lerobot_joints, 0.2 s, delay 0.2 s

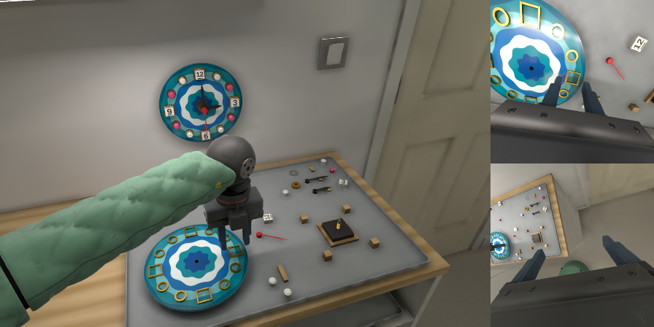R joints 7 103 17 121 106 -81 46, 596 -506 351, 36 10 -93, -17 -97 -17, 110. L joints 92 34 -94 104 -90 87 -121, 754 56 67, 1 0 -100, -19 -98 0, 39. Torso joints 604. Camera 329 244 583, 73 -38 -57, -47 -88 -2
{"right_j1.pos": 6.5, "right_j2.pos": 102.6, "right_j3.pos": 16.5, "right_j4.pos": 120.6, "right_j5.pos": 105.6, "right_j6.pos": -81.4, "right_j7.pos": 45.7, "right_grip.pos": 100, "left_j1.pos": 91.7, "left_j2.pos": 34.1, "left_j3.pos": -93.5, "left_j4.pos": 104.2, "left_j5.pos": -89.9, "left_j6.pos": 86.7, "left_j7.pos": -121.2, "left_grip.pos": 36, "t1.pos": 603.8}

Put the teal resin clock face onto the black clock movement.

{"right_j1.pos": 6.5, "right_j2.pos": 102.6, "right_j3.pos": 16.5, "right_j4.pos": 120.6, "right_j5.pos": 105.6, "right_j6.pos": -81.4, "right_j7.pos": 45.7, "right_grip.pos": 100, "left_j1.pos": 90.4, "left_j2.pos": 33.8, "left_j3.pos": -94.2, "left_j4.pos": 103.6, "left_j5.pos": -90.8, "left_j6.pos": 86.0, "left_j7.pos": -121.4, "left_grip.pos": 36, "t1.pos": 603.9}
